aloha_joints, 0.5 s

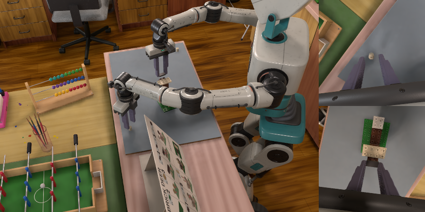R joints 96 -4 -84 51 -89 98 104, 543 31 968, 0 0 -100, 76 65 0, 31. L joints 95 29 -106 48 103 -83 2, 621 301 879, 0 0 -100, -27 -96 0, 37. Torso joints 325. Base. Camera 169 1258 2112, 21 -65 -73, -96 -27 -3
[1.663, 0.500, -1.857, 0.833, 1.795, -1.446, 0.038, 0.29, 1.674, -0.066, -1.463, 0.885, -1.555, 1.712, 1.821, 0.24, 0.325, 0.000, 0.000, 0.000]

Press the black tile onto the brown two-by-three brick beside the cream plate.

[1.663, 0.500, -1.856, 0.833, 1.796, -1.445, 0.037, 0.29, 1.653, -0.070, -1.475, 0.890, -1.565, 1.691, 1.845, 0.00, 0.325, 0.000, 0.000, 0.000]
